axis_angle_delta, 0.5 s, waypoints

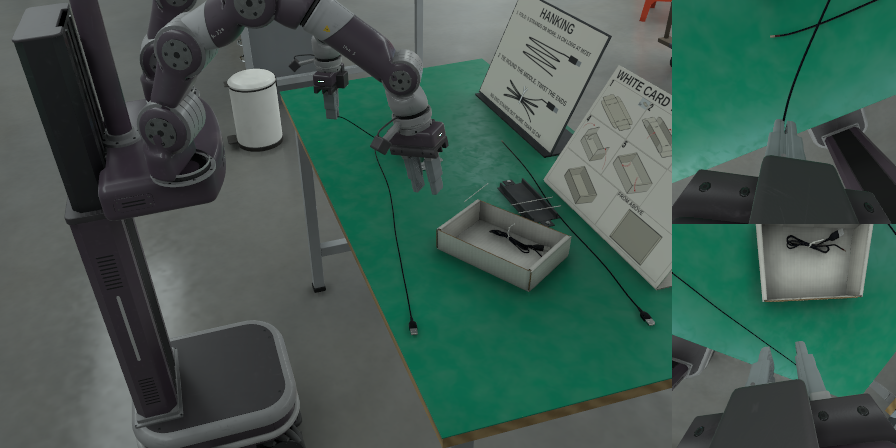R 499 -393 190, 18 -8 -98, 62 -76 17, 29. L 451 160 104, 1 -1 -100, -60 -80 0, 2. Base. Camera 110 -1386 838, 17 81 -56, 97 -25 -7

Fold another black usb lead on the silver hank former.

right position: 0.0 0.0 0.0
left position: 15.9 3.8 7.5; rotation: 0.16 -0.34 -0.93 44.9; gripper: 0.0
base: 0.0 0.0 0.0
